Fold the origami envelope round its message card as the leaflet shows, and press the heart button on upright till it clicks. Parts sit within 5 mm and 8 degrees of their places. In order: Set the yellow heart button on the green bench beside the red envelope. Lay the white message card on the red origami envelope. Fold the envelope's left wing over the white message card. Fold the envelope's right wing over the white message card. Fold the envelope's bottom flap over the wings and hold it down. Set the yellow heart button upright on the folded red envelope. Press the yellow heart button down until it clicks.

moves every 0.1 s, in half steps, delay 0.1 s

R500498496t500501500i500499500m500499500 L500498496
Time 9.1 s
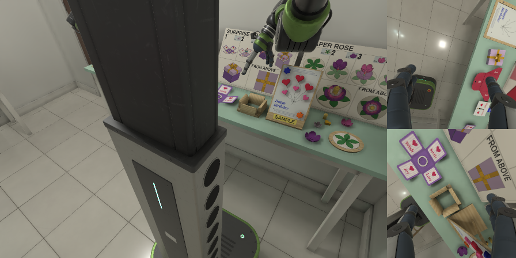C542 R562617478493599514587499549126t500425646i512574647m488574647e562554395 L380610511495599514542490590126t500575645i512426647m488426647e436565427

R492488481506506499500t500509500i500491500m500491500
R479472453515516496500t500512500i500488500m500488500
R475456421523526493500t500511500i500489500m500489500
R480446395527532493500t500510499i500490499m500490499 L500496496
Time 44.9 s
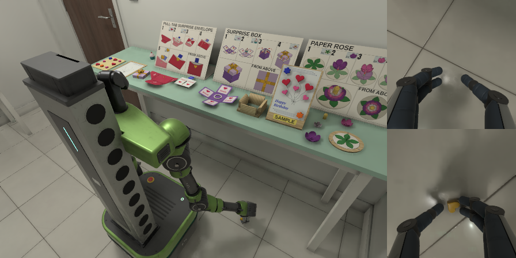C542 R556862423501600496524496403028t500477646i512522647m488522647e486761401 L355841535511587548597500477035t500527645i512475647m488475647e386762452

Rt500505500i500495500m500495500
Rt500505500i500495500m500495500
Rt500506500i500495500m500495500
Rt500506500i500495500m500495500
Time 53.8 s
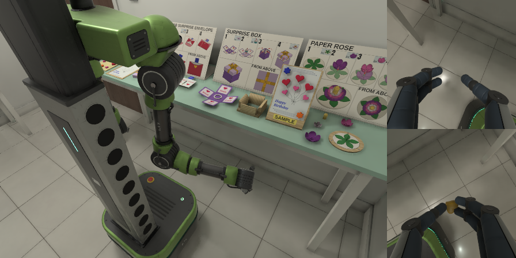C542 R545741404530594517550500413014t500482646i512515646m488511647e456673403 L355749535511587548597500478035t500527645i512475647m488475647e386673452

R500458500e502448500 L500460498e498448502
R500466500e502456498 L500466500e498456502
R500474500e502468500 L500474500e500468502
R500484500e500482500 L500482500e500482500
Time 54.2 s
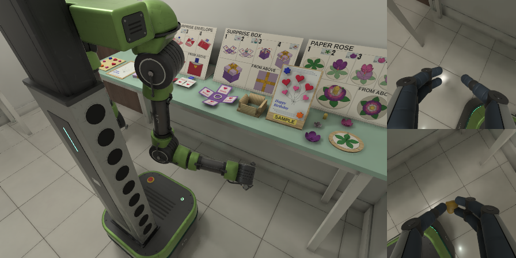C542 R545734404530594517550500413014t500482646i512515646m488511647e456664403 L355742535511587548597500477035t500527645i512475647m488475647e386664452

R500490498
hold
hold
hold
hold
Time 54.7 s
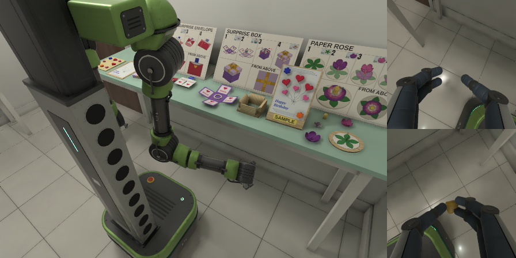C542 R545732404530594517550500413014t500482646i512515646m488511647e456662403 L355741535511587548597500477035t500527645i512475647m488475647e386662452

R498494500 L498494500
R498486500e498488500 L498488500e500488500
R500478500e500478500 L498478500e500478500
R500468500e500466500 L500468498e500466500
R500460500e500458500 L500460498e500458500
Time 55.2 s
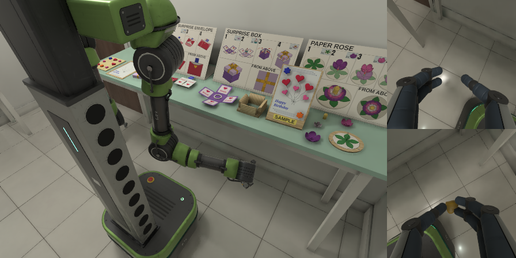C542 R545730404530594517550500413014t500482646i512515646m488511647e456661403 L355738535511587548597500478035t500527645i512475647m488475647e386661452

R500450500e500452500 L500450498e502452498
R500442500e498448500 L500442500e502448498
R500438500e498448500 L500436500e502448496
R498438500e498448500 L500438500e502448496
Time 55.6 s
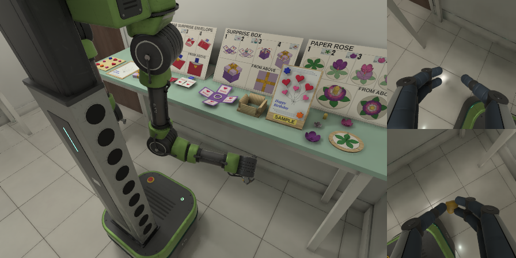C542 R545721404530594517550500413014t500482646i512515646m488511647e456653403 L355730535511587548597500478035t500527645i512475647m488475647e386653452

R498444498e500448500 L500444500e502448498
R500448498e500448500 L500448500e500448500
R500448498e500448500 L500450500e500448500
R500448500e500448500 L498448500e500448500
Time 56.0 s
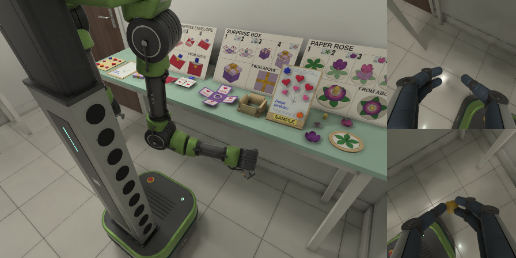C542 R545711404530594517550500413014t500482646i512515646m488511647e455644403 L355720535511587548597500478035t500527645i512475647m488475647e386644452

R500446500e500448500 L498446500e502448500
R500448500e500448500 L498448500e500448500
R500446500e500448500 L500446500e502448498
R500448500e500448500 L500448498e502448498
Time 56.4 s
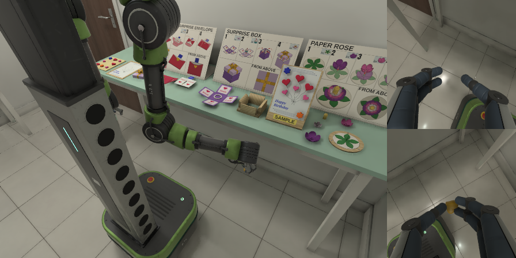C542 R545702404530594517550500413014t500482646i512515646m488511647e455635403 L355710535511587548597500478035t500527645i512475647m488475647e386635452

R500450500e500448500 L500450498e502448498
R498448498e500448500 L500448498e500448500
R500448498e500448500 L500450500e500448500
R500446498e500448500 L500446500e500448500
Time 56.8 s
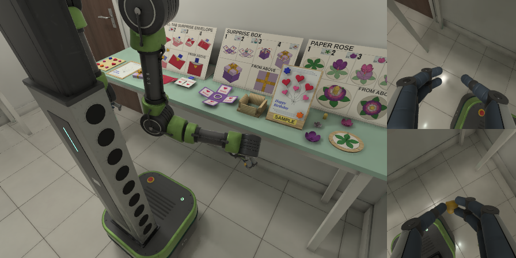C542 R545693404530594517550500413014t500482646i512515646m488511647e456626403 L355701535511587548597500478035t500527645i512475647m488475647e386625452

R500448500e500448500 L500448500e500448500
R500446500e500448500 L498446500e502448500
R498448500e500448500 L500448500e500448500
R498448500e500448500 L498448500e500448500
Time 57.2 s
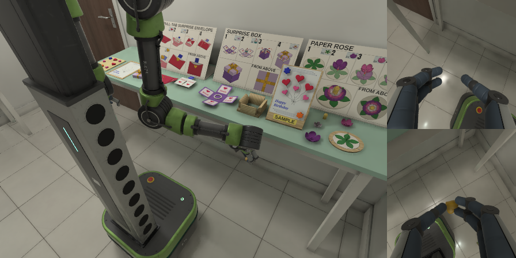C542 R545685404530594517550500413014t500482646i512515646m488511647e456616403 L355693535511587548597500478035t500527645i512475647m488475647e386616452

R498448500e500448500 L500448500e502448500
R500448498e500448500 L500448498e502448498
R500448498e500448500 L500448498e502448498
R500450498e500448500 L500450498e500448500
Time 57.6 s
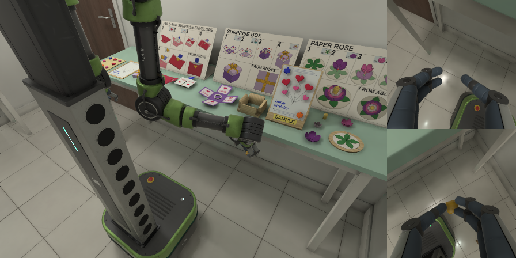C542 R545675404530594517550500413014t500482646i512515646m488511647e455607403 L355683535511587548597500478035t500527645i512475647m488475647e386607452

R500448500e500448500 L498450500e500448500
R500446500e500448500 L498448500e500448500
R500446500e500448500 L498446500e500448500
R498448500e500448500 L500448500e500448500
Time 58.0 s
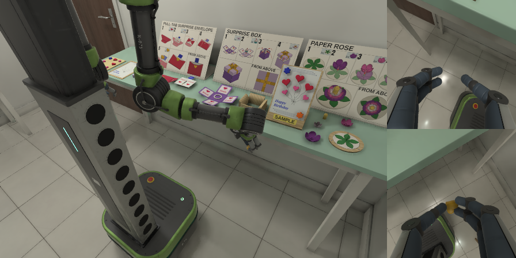C542 R545665404530594517550500413014t500482646i512515646m488511647e456598403 L355674535511587548597500478035t500527645i512475647m488475647e386598452

R498450498e500448500 L500450500e500448500
R498454498e500448500 L500454500e500448500
R500460498e502448500 L500458500e498448502
R500468500e502458498 L500468498e500458502
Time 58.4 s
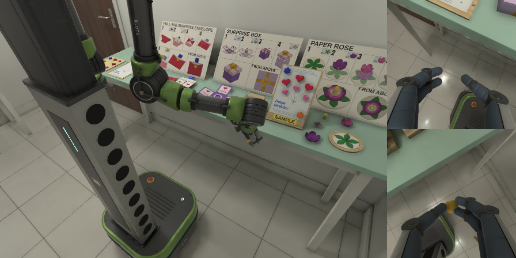C542 R545657404530594517550500413014t500482646i512515646m488511647e455589403 L355666535511587548597500478035t500527645i512475647m488475647e386589452

R500478500e502472500 L498478498e500472500
L498488498
hold
hold
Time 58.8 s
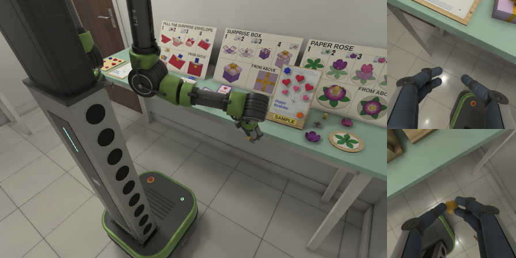C542 R545654404530594517550500413014t500482646i512515646m488511647e456583403 L355662535511587548597500477035t500527645i512475647m488475647e386583452

L500498500
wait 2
B500502501
B502512504
B504527509
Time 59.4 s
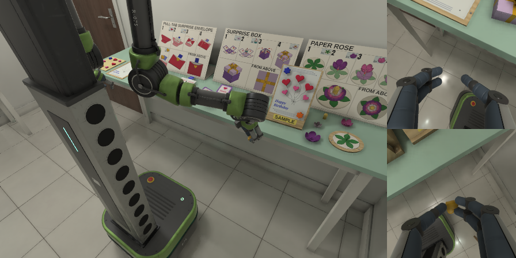C542 R545654404530594517550500413014t500482646i512515646m488511647e456583403 L355662535511587548597500478035t500527645i512475647m488475647e385583452

B507541514
B508551518
B509557520
B508558520
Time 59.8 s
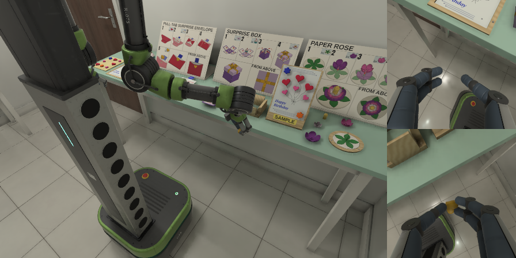C542 R534654419529594519553500415014t500482646i512515646m488511647e444583415 L340662543509587549598500481035t500527645i512475647m488475647e372583462

B508554518
B506545515
B505532511
B502517507
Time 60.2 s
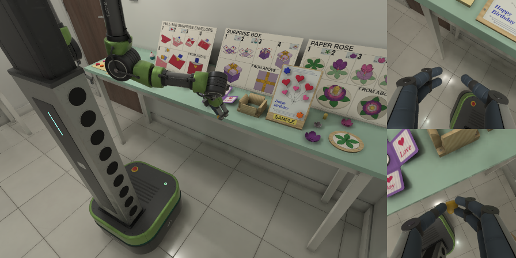C542 R515653443529594520557499418014t500482646i512515646m488511647e427583433 L314663556507587549599499487035t500527645i512475647m488475647e353583475

hold
hold
hold
hold
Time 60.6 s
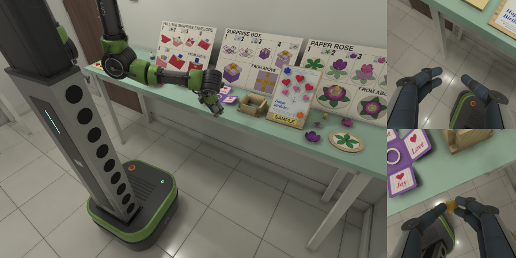C542 R512654446528594520558500419014t500482646i512515646m488511647e425584436 L310662557506587549599500488035t500527645i512475647m488475647e349583477

hold
hold
hold
hold
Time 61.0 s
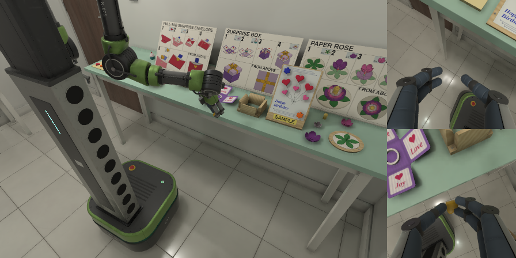C542 R512653446528594520558500419014t500482646i512515646m488511647e424583436 L310662557506587549599500488035t500527645i512475647m488475647e349583477

hold
R503484528500490498500 L524476505498506498500
R499468560501478494500 L549454512497510494500
R490458589499462488500 L574440520497514492500
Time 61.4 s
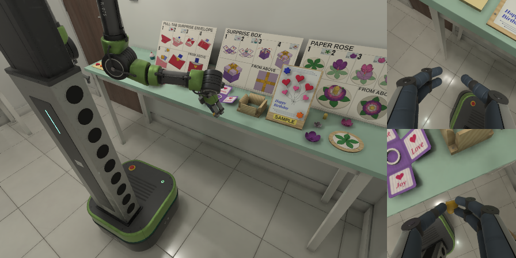C542 R512653447528594521559500419014t500482646i512515646m488511647e424583436 L311661557507587549599500487035t500527645i512475647m488475647e349583477

R479458600498452484500 L588438524497514492500
R464464605498444482500 L596442527497516492500
R450472605496442481500 L602448528497516492500
R436482602494440483500 L606454528497516492500
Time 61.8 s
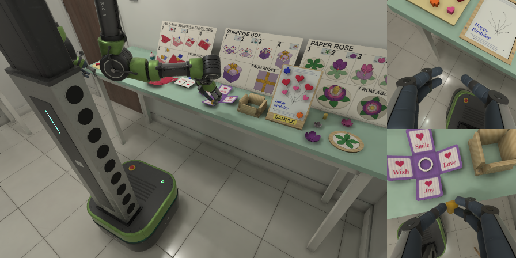C542 R511647461530592525575494434014t500482646i512515646m488511647e421583433 L323652561513588546598496480035t500527645i512475647m488475647e350583472

R427488596492440483500 L608458528497514492500
R421494592490440485500 L610464528497516490500
R416500587487442487500 L609468530497516490500
R412506585487442488500 L609472530497516490500
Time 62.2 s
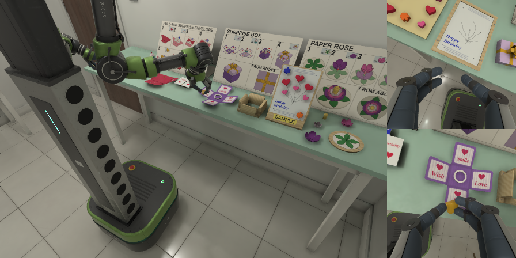C542 R498644482529590532593481470014t500482646i512515646m488511647e419582426 L345643566522588542595490470035t500527645i512475647m488475647e346582468

R408510580487442488500 L611476533497514490500
R407514576487440488500 L613480533497514490500
R405518572487440488500 L613484531497516490500
R404522570487440488500 L613486533497516490500
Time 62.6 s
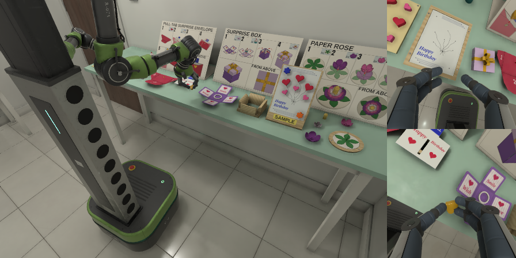C542 R482645496524591533596472506014t500482646i512515646m488511647e422582421 L364639571530588537591484462035t500527645i512475647m488475647e341583472

R402526567487440490500 L613492531497516492500
R402530565485440492500 L615496533497514492500
R404530564482440496500 L613500533497514492500
R413530555482440498500 L609504532497514490500
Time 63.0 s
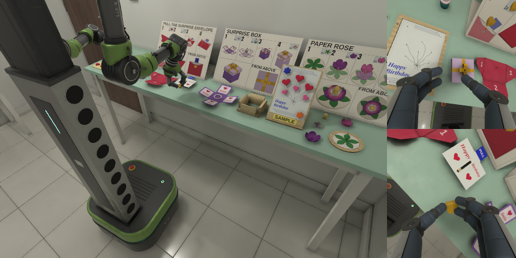C542 R467649507519592533587468537014t500482646i512515646m488511647e430583422 L382637576537587533587480455035t500527645i512475647m488475647e339584481

R427528544482442500500 L601510529497516490500
R444522532486450502500 L584512524497516490500
R457516521488460503500 L562512517497514492500
R475510511 L535508510497510494500
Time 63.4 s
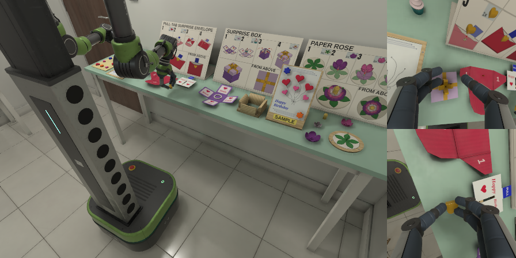C542 R452655518509596527565474571014t500482646i512515646m488511647e436584432 L403639582545585526581474447035t500527645i512475647m488475647e341584494

R488504503498490502500 L516502504
L504498498500502498500
R500498498 L500498498
R500498498500500500500
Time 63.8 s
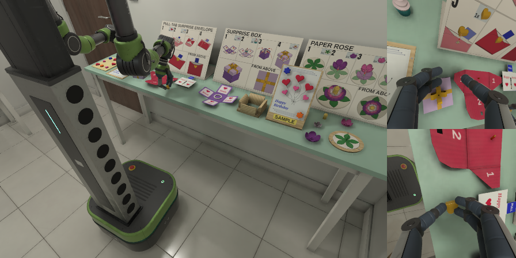C542 R448656519505597525557477578014t500482646i512515646m488511647e437584436 L408640583548585523578471444035t500527645i512475647m488475647e343583498

hold
hold
hold
hold
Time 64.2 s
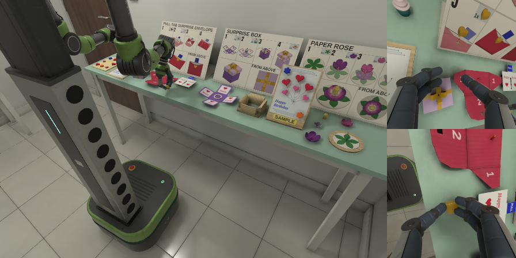C542 R448656519505597525557477579014t500482646i512515646m488511647e437584436 L408640583548584523578471444035t500527645i512475647m488475647e343583498

L496498498
R498498498
hold
hold
hold
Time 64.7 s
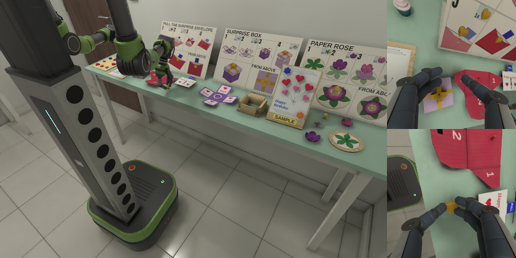C542 R448656519505597525557477578014t500482646i512515646m488511647e437584436 L408640583548584523578471444035t500527645i512475647m488475647e343583498

R500514502494498501500
R500526504490498501500
R498530504
R498522500m500498500
R498512498498500500500t500501500m500499500
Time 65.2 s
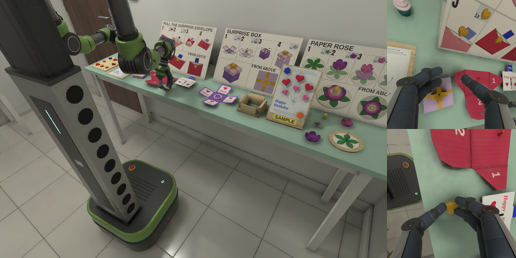C542 R448660520504598521557480580014t500482646i512515646m488511647e438584440 L408640583548584523578471444035t500527645i512475647m488475647e343583498

Rt500499500i500501500m500501500
R500500498t500497500i500503500m500502499
Rt500495500i500504500m500503499
Rt500494500i500505500m500504499
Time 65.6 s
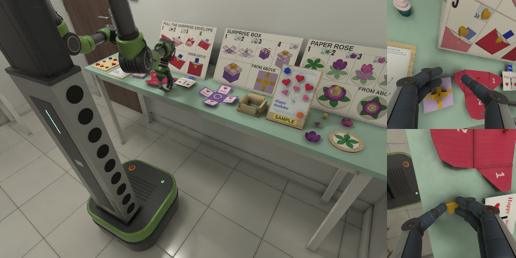C542 R448661520505598520557481580015t500483646i512516646m488513648e438584440 L408640583548584523578471444035t500527645i512475647m488475647e343583498

Rt500489500i500508500m500512500
Rt500489500i500506500m500510500
Rt500490500
Rt500492501
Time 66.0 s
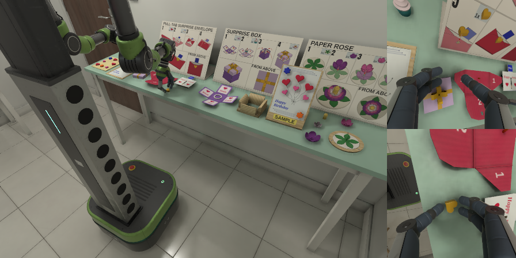C542 R448661520504598520557481580030t500476645i512523646m488522647e438584441 L408640583548584523578471444035t500527645i512475647m488475647e343583498

hold
hold
R500484496t500493501i500502500m500502500
R500470496502502500500t500489501i500506500m500506500
R504464500508510501500t500484500i500514500m500514500
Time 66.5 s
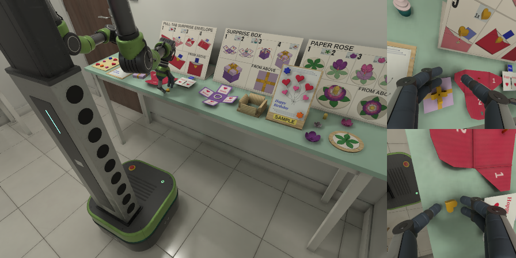C542 R448661520504598520557481580036t500471645i512524647m488525647e438584440 L408640583548584523578471444035t500527645i512475647m488475647e343583498

R510472503514518502500t500483500i500521500m500521500
R516480504522530502500t500480500i500526500m500526500
R519482506528540505500t500477500i500528500m500528500
R521484506531546508500t500482499i500523499m500523499
